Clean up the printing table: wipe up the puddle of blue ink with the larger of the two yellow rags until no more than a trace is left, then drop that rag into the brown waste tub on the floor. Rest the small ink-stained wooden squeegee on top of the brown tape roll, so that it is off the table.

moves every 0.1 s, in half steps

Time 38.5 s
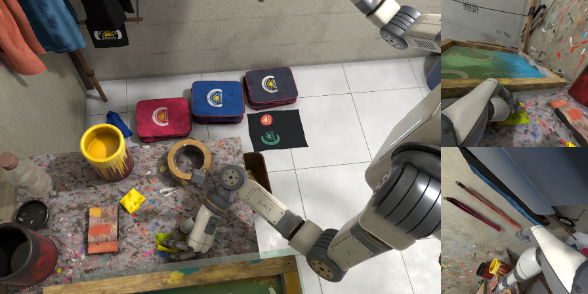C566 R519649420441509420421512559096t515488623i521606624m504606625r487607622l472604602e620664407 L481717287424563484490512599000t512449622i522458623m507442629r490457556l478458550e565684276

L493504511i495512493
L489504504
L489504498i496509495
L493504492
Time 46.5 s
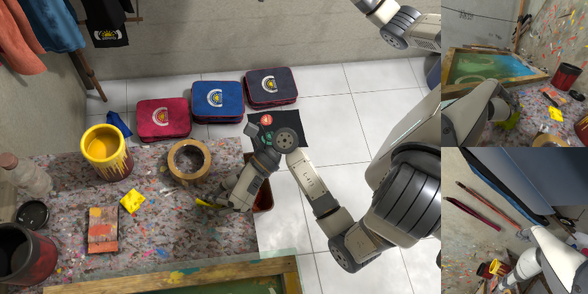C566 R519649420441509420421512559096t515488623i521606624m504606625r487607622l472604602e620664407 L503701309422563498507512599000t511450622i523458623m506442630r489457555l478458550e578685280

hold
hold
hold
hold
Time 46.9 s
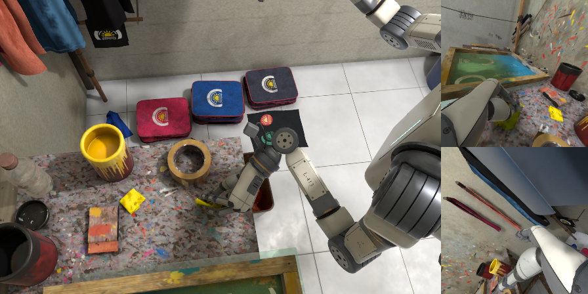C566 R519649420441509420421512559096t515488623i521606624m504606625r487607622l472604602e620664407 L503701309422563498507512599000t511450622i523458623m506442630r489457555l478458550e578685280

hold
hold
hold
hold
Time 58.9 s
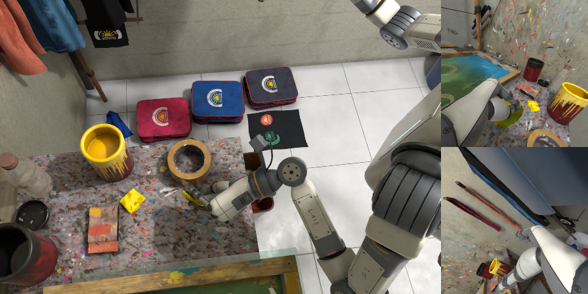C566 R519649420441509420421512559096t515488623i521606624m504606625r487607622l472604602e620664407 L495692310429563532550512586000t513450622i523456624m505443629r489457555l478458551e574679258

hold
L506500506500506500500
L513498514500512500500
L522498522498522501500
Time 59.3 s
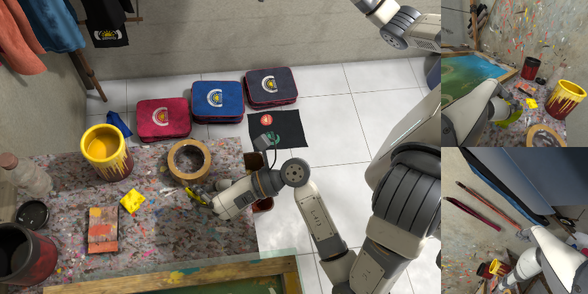C566 R519649420441509420421512559096t515488623i521606624m504606625r487607622l472604602e620664407 L497692312431563536555512583000t513450622i523456624m505443629r489457555l478458551e575679257

L526498527497528499500e495482466
L532498531499532498500e491478461
L533496533499534498500
L533496535497536499500
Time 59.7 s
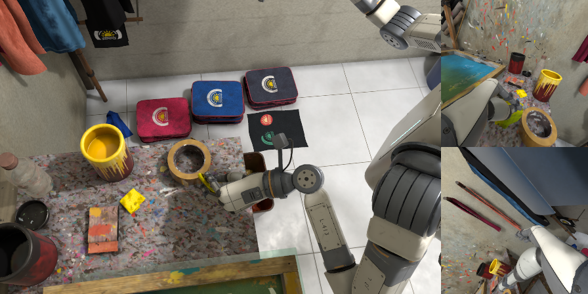C566 R519649420441509420421512559096t515488623i521606624m504606625r487607622l472604602e620664407 L504692320443564551573512567000t513449622i523456624m505443629r489457555l478458551e573674250

L533496535497538499500
L533498535500536500500
L533498535500534500500
L533496533499534498500e473480476
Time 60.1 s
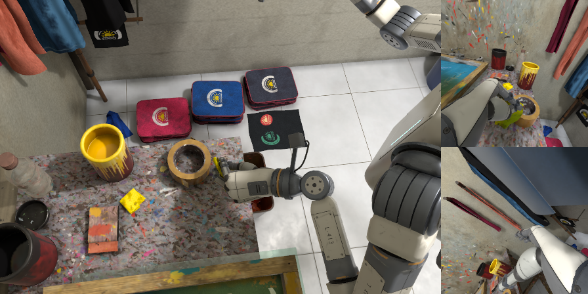C566 R519649420441509420421512559096t515488623i521606624m504606625r487607622l472604602e620664407 L512691328458565564588513545000t513449622i523456623m505443629r489457555l478458551e571670244

L529498528499530498500e469480479
L520498523498522501500
L513498514500516500500
L507498508
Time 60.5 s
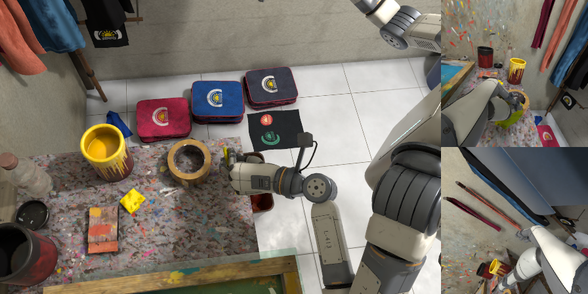C566 R519649420441509420421512559096t515488623i521606624m504606625r487607622l472604602e620664407 L516691332469565569594512531000t513449622i523456623m505443629r489457555l478458551e566667240

hold
hold
hold
hold
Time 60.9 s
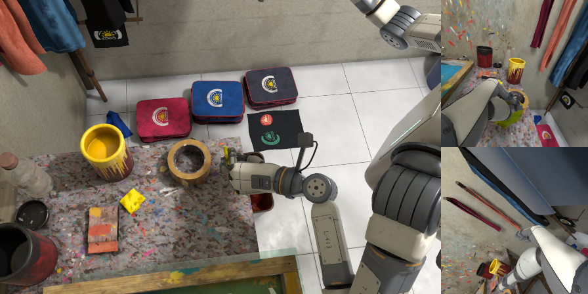C566 R519649420441509420421512559096t515488623i521606624m504606625r487607622l472604602e620664407 L517691333469565569594512531000t513449622i523456623m505443629r489457555l478458551e566667240

hold
hold
hold
hold
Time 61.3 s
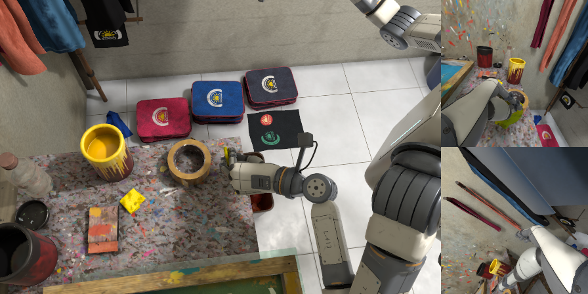C566 R519649420441509420421512559096t515488623i521606624m504606625r487607622l472604602e620664407 L517691333469565569594512531000t513449622i523456623m505443629r489457555l478458551e566667240

hold
hold
hold
hold
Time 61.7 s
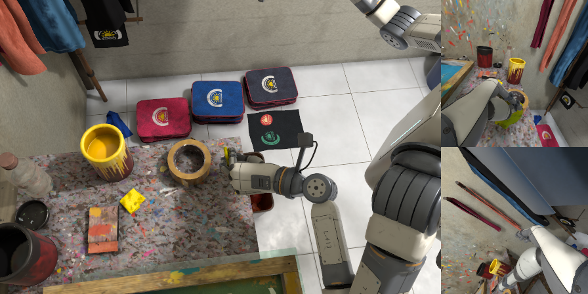C566 R519649420441509420421512559096t515488623i521606624m504606625r487607622l472604602e620664407 L517691333469565569594512531000t513449622i523456623m505443629r489457555l478458551e566667240

hold
Le487496498
Le463490498
Le446484497
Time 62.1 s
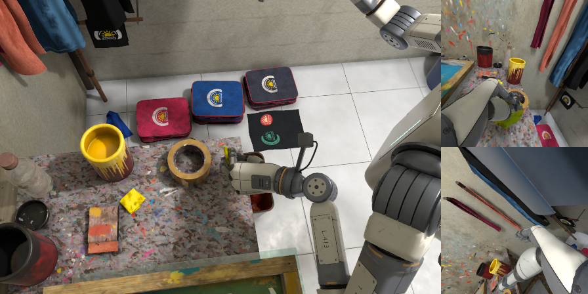C566 R519649420441509420421512559096t515488623i521606624m504606625r487607622l472604602e620664407 L517691333469565569594512531000t513449622i523456623m505443629r489457555l478458551e563666240

Le439480500
Le441480501
Le444480504
L505502509497502499500e463494510
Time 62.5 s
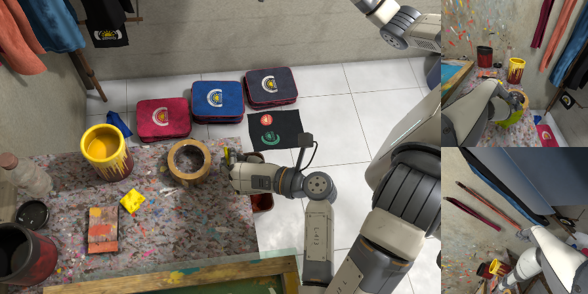C566 R519649420441509420421512559096t515488623i521606624m504606625r487607622l472604602e620664407 L517691333469565569594512531000t513449622i523456623m505443629r489457555l478458551e550662240

L516504522497506499500e491514518
L533508541497510499500e515536531
L551510561497516499500e526550546
L559512575498518501500e528554558
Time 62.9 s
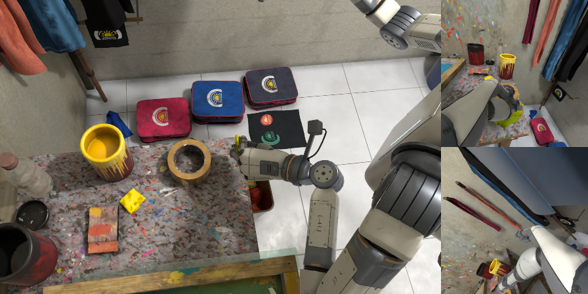C566 R519649420441509420421512559096t515488623i521606624m504606625r487607622l472604602e620664407 L525693344476567570597512522000t513449622i523456623m505443629r489457555l478458551e551668247

L563514580498520501500e527552565
L567512583497520499500e512544572
L567512585497520497500t504485494i497507497m500519490e487532580
L563524580497520499500t505482491i497509496m500521488e490524575
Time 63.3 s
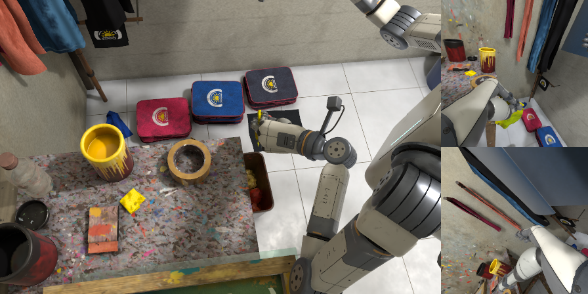C566 R519649420441509420421512559096t515488623i521606624m504606625r487607622l472604602e620664407 L539696362486568572599512508000t514449622i522455624m509443630r489457555l478458551e553678263

L559542573497520499500t504485493i498508496m499519489
L547566558499516498500t504481491i498511495m495521488
L530588538499510498500t507478489i498511494m499524486
L514604516499506498500t507475487m501524486
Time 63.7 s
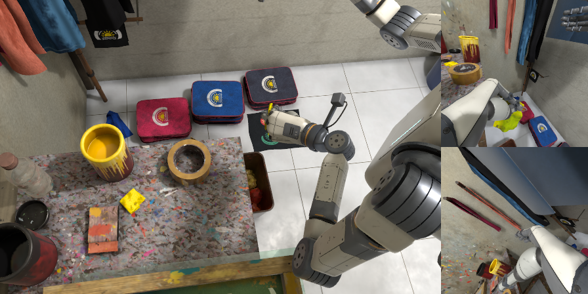C566 R519649420441509420421512559096t515488623i521606624m504606625r487607622l472604602e620664407 L548711373494569572599511498000t513449622i522458623m506442629r489457555l478458551e556682273

L503608503499504498500t506472484i495512494m498527484e504502507
L499612498499504498500t507471482i495512493m497527483e502504512
L497610499e509506520
L499606498500502500500e514508527
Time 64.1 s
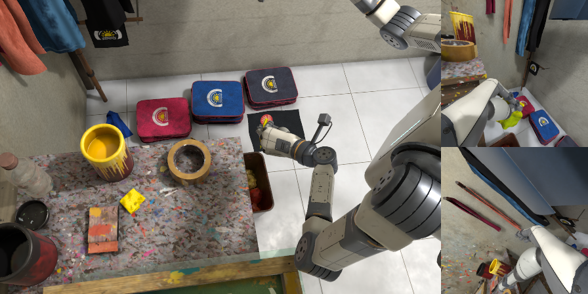C566 R519649420441509420421512559096t515488623i521606624m504606625r487607622l472604602e620664407 L548735373496569572599511496000t514448622i522458622m507442629r489457555l478458551e558683276

L499598498e514506533
L499584498497502499500t506472483
L499558498i495511494
L499534498
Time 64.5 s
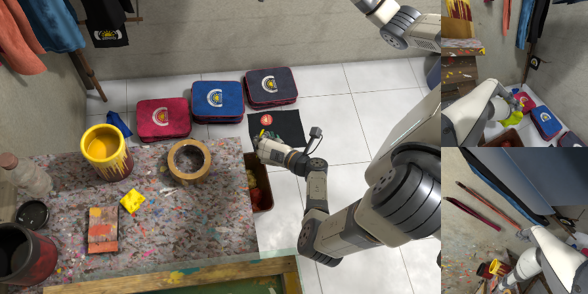C566 R519649420441509420421512559096t515488623i521606624m504606625r487607622l472604602e620664407 L548750373497569572599510495000t514448622i523458623m507442629r489457555l478458551e561684283

L499512498t505475486i496510495m497526485
Lt504483491i497507496m497522488l500499499
Lt503490496i498504498m498518491
Li499506497
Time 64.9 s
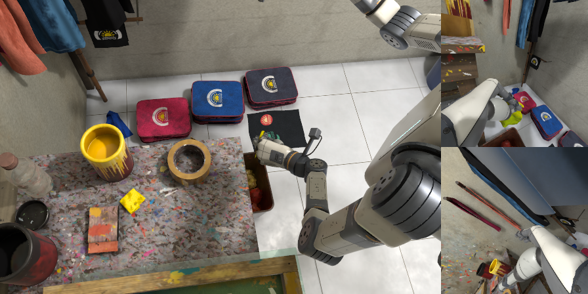C566 R519649420441509420421512559096t515488623i521606624m504606625r487607622l472604602e620664407 L548751373497569572599510495000t512449622i521456624m506442630r489457555l477457550e561684283

Lt505485493i499509496m498520489l501500501
Lt505486494i498507497m499520490
Lt505489496i498504498m500518491
hold
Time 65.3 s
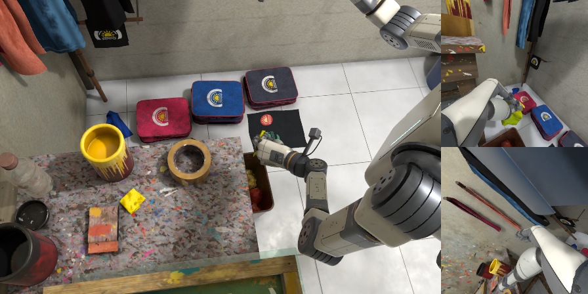C566 R519649420441509420421512559096t515488623i521606624m504606625r487607622l472604602e620664407 L548751373497570572599510495000t514449622i523456624m510442630r489457555l478458551e561684283

hold
Li498506497
Lt503489495
hold
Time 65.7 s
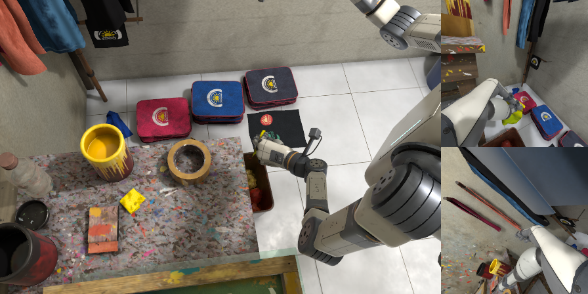C566 R519649420441509420421512559096t515488623i521606624m504606625r487607622l472604602e620664407 L548751373497570572599510495000t514449622i523455624m510441630r489457555l478458551e561684283

hold
hold
hold
hold
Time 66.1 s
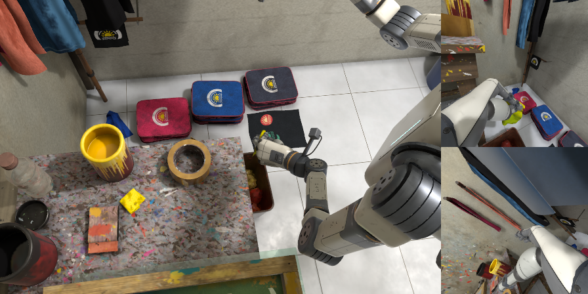C566 R519649420441509420421512559096t515488623i521606624m504606625r487607622l472604602e620664407 L548751373497570572599510495000t514450622i523456624m510442630r489457555l478458551e561684283

hold
hold
hold
hold
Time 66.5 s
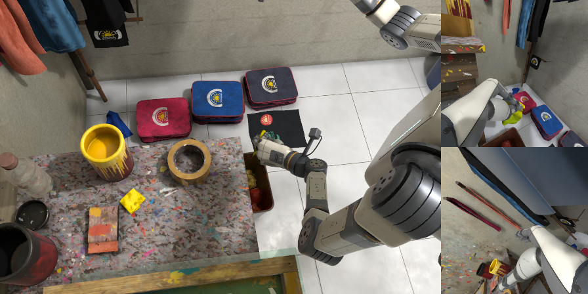C566 R519649420441509420421512559096t515488623i521606624m504606625r487607622l472604602e620664407 L548751373497570572599510495000t514450622i523456624m510442630r489457555l478458551e561684283

hold
hold
Lt503492497i499503499m496515492r500500501l500501500
Lt501515504i504484504m498495498r500500503l500501501
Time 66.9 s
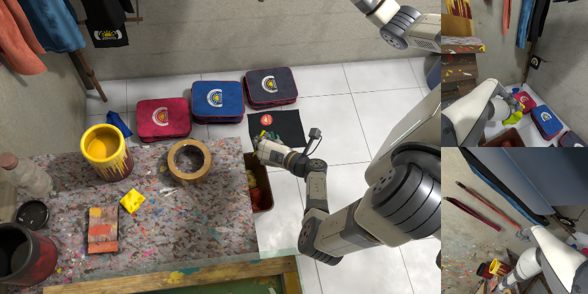C566 R519649420441509420421512559096t515488623i521606624m504606625r487607622l472604602e620664407 L548751373497570572599510495000t513449622i523456624m509441630r489457556l478458551e561684283

Lt498547504i504455505m499467499r501502505l501501504
Lt500555503i502444502m499455496r500502506l501502508
Lt502550497i498454497m498461496l501502507
Lm498480496r500500502
